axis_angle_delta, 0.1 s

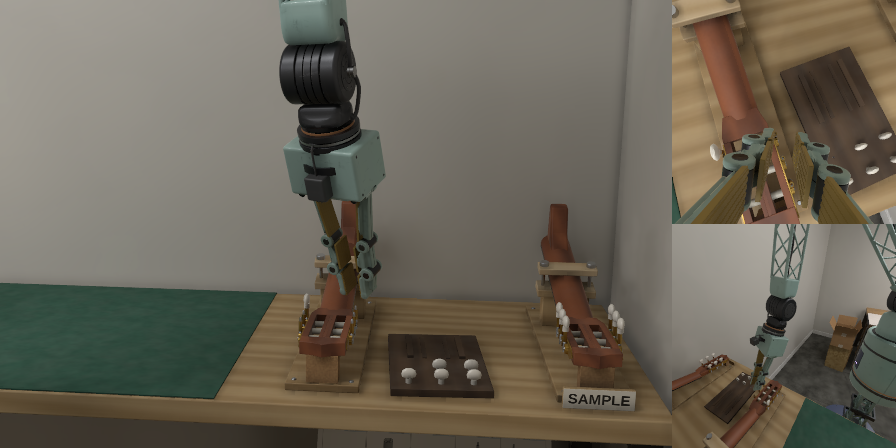R 528 475 146, 14 31 -94, 90 -44 -1, 24. Camera 632 -880 513, -10 97 -20, 99 10 1

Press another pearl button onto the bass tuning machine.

position: 3.9 -1.1 0.1; rotation: -0.03 -0.04 -1.00 14.5
